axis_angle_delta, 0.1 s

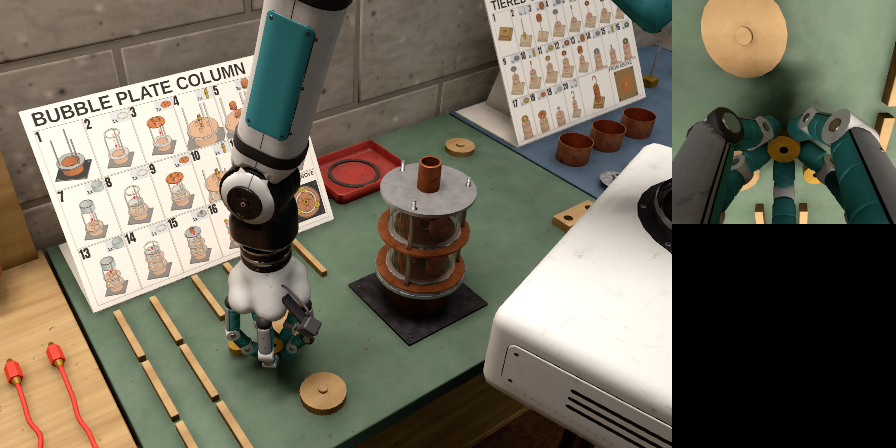R 477 140 40, 0 0 -100, 95 31 0, 20, tips 0 -18 147, 17 -6 146, 11 15 146, -10 14 146, -17 -5 147. Base. Camera 38 544 679, 51 -62 -60, -77 -64 0

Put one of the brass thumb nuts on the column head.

position: 0.0 -0.2 4.5; rotation: -0.06 0.05 1.00 1.0; gripper: 0.6; thumb: 0.0 0.7 -0.3; index: -0.9 0.3 -0.5; middle: -0.6 -0.7 -0.4; ring: 0.5 -0.7 -0.5; little: 1.1 0.2 -0.5
